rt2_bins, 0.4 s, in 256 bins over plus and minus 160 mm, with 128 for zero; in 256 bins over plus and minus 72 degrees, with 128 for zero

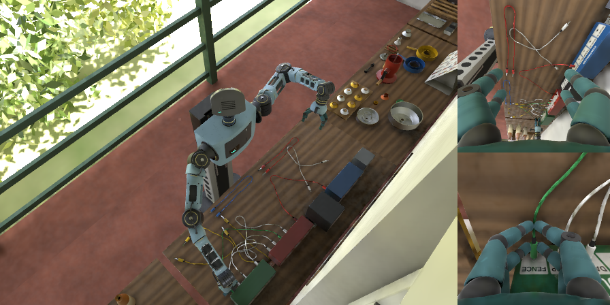R 517 -510 844, 0 0 -100, -1 100 0, 0, tips 19 -7 132, 19 8 133, -19 11 130, -19 -11 130. L 302 407 1137, 5 -26 -96, 98 17 0, 88, tips 19 52 131, 19 -52 131, -19 -52 131, -19 52 131. Base. Camera 780 -662 2594, -40 35 -85, 71 70 -5

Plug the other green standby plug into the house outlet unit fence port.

0 131 128 128 128 128 128 255 128 128 128 128 128 128 128 128 128 128 128 128 128 128 128 128 128 128 54 128 128 128 128 128 128 128 128 128 128 128 128 128 128 128
